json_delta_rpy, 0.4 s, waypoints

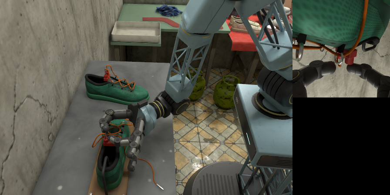R 645 251 150, 75 66 0, -66 75 1, 21, tips 0 -23 158, 30 124 157, 0 21 160, -30 124 157. Camera 481 700 701, 7 -75 -65, -99 -10 1

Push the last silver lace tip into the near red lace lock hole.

{"arm": {"position": {"x": -4.9, "y": -6.9, "z": 35.9}, "grip": 0.13, "thumb": {"thumb_x": 0.0, "thumb_y": -0.3, "thumb_z": 0.2}, "index": {"index_x": 0.0, "index_y": 0.4, "index_z": -0.2}, "middle": {"middle_x": 0.0, "middle_y": 0.1, "middle_z": 0.1}, "ring": {"ring_x": 0.0, "ring_y": -0.5, "ring_z": 0.6}}}
